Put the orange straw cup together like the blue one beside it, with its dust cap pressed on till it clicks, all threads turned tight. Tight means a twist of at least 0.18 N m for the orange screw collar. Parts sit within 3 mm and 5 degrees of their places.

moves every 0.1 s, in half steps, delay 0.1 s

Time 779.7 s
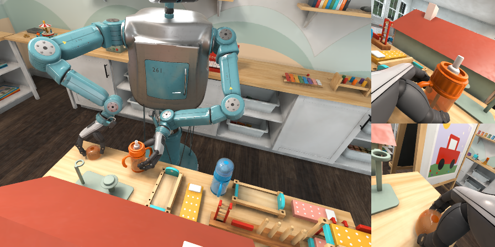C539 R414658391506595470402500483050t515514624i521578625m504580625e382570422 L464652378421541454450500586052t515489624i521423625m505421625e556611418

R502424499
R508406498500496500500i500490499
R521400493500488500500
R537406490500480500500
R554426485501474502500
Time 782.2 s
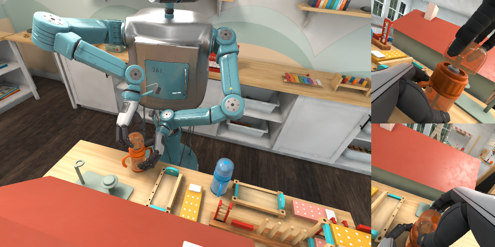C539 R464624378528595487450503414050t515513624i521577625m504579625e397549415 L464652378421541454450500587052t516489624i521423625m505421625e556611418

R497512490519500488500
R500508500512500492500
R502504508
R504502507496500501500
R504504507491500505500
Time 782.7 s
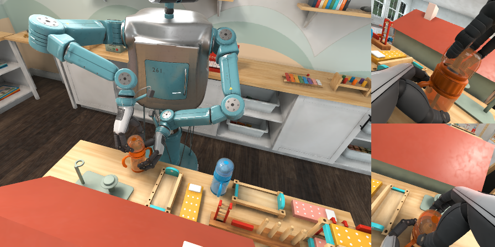C539 R464627377536593500451519415051t515513624i521577625m504580625e393551416 L464652378421541454450500586052t516489624i521423625m505421625e556611418

R505506509486500509500
R504506507481500512500
R501508504481500512500
R501508502486500509500
hold
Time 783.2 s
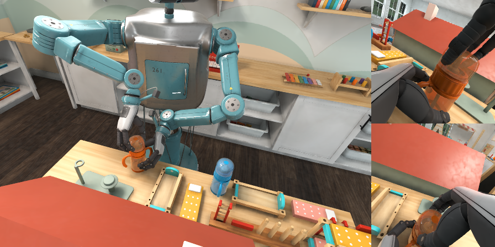C539 R465628378528595487450503414051t515513624i521578625m504580625e398551414 L464652379421541454450500587052t516489624i521423625m505421625e556611418

R500504500498500501500
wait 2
Rt501521497i499487498m501492499
R500504500t501529494i499482496m501489498
R500510500t501531493i499481496
R500518500
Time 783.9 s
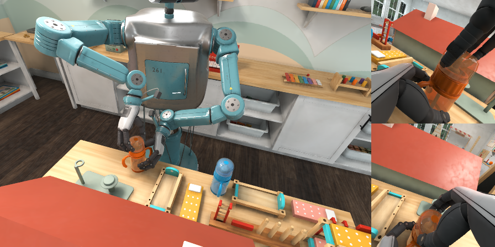C539 R465628378527595484450500413050t515513624i521577625m504579625e399552414 L464652378421541454450500586052t516489624i521423625m505421625e556611418

R500524500
R498528501
R498532501e509512495
R499536503
hold
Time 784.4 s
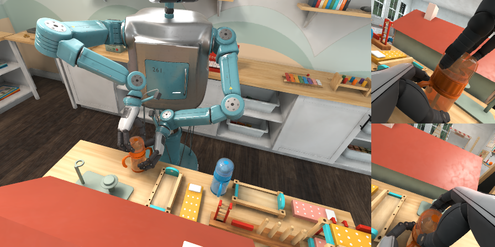C539 R465629378527595483450499413050t516513624i521577625m504579624e399552414 L464652378421541454450500586052t516489624i521422625m505421625e556611418

hold
R501534502
hold
R501530502
R501520502
R501506502
R501494502
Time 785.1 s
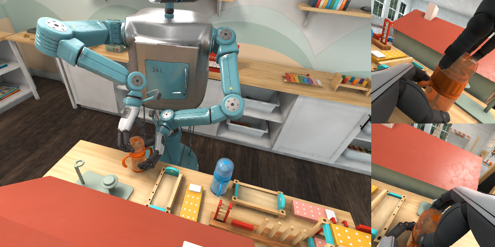C539 R465630378527595483450499413050t516513624i522577625m504579624e400552413 L464652378421541454450500586052t516489624i521422625m505421625e556611418

R501486502
R501486502t502531494
hold
R500494500
hold
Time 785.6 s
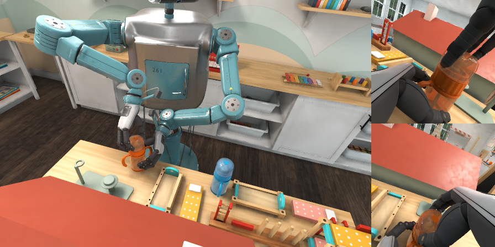C539 R465628378527595484450500414050t515513624i521577625m504580625e399551414 L464651379421540454450501587052t517489624i521423625m505421625e556611418

R500496500t503523496i499485497m500491498 Lt501476497i499514498m499508499
R500500500t501508499i500495499m500497499 Lt500492500i500505500m500503500
R500506500t500499500i500501500m500501500 Lt500501500i500499500m500499500
Rt500499500i500501500m500501500 Lt500501500i500499500
Rt500499500i500502500m500502500 Lt500501500i500498500m500498500
Rt500498500i500502500m500502500 Lt500501500i500498500m500497500
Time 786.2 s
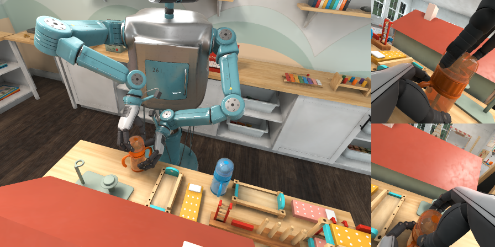C539 R465628378527595484450500413054t515511624i521579625m504581625e399551414 L464651378421541454450500586056t516492624i522421625m505420625e556611418

Rt500494499i500505500m500506500 Lt500504500i500493500m500494500
Rt500492500i500509500m500509500 Lt499505500i500491500m500492500
R500498500t500494500m500507500 L503498501t499503500
R500480500t501498500i500504500m500502500 L518492511m499497500
R498456501 L536482520t499499500
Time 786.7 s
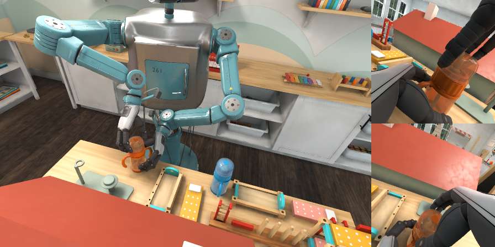C539 R465628378527595484450500413070t515504624i522588625m504590625e399551414 L464651379421541454450500587069t516496624i522412626m505412625e557611418

R495430504 L549472529
R490412507 L556464533
R484406509 L559450534e562472504
R482410510 L554440533e559466500
R484428509 L543444524
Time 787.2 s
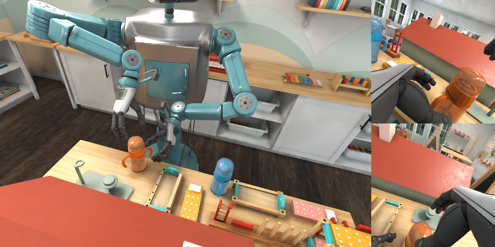C539 R463610379527595484450500413069t515504624i522589625m504589625e394540419 L477643386421541454450500586069t515495624i522411626m504411625e570607420

R487450506 L531460518
R492474502 L515478508
R498492501
hold
hold
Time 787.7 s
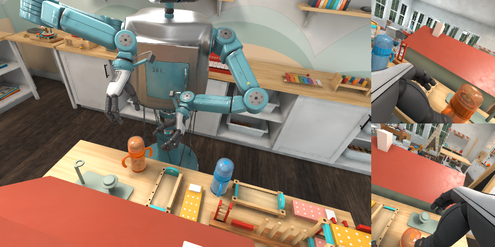C539 R460598381527595484450500413069t515504624i522589625m504589625e390534424 L484634390421541454450500586069t515495624i522411626m504411625e578603420

hold
hold
L498500501
hold
hold
hold
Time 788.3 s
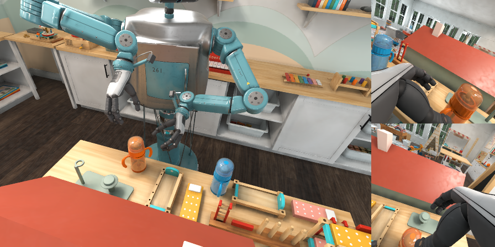C539 R460598381527595484450500413069t515504624i522589625m504589625e390534424 L484634390421541454450500586069t515495624i522411626m504411625e577603420

hold
hold
hold
hold
hold
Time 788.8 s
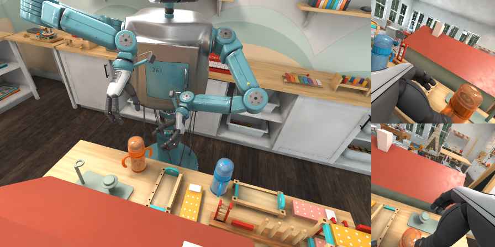C539 R460598381527595484450500413069t515504624i522589625m504589625e390534424 L484634390421541454450500586069t515495624i522411626m504411625e577603420

hold
hold
hold
hold
hold
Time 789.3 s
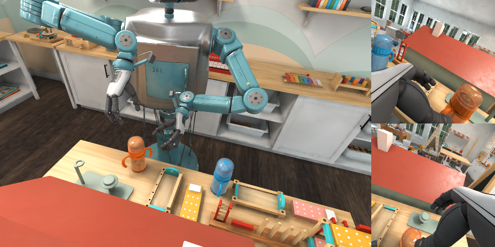C539 R460598381527595484450500413069t515504624i522589625m504589625e390534424 L484634390421541454450500586069t515495624i522411626m504411625e577603420

done
